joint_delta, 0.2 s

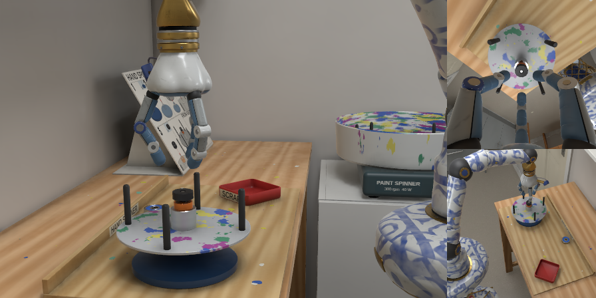R joints -44 32 -43 82 22 75 171, 543 140 181, 1 0 -100, -99 -16 -1, 46, tips 0 -31 147, 27 15 147, -26 16 147. Torso joints 513. Camera 436 918 351, 6 -98 -20, -100 -5 -2

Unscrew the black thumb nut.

R506513507515511481496501t500500500i500500500m500500500
